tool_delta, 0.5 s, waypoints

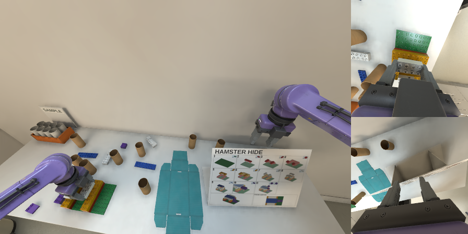R 346 409 298, 0 100 0, 97 0 -23, 51. L -402 608 185, 0 100 0, -12 0 -99, 62. Base. Camera 717, 0 68 74, 100 0 0

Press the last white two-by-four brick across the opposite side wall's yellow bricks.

R500500500500500500501 L502502512501500501490 B500500500
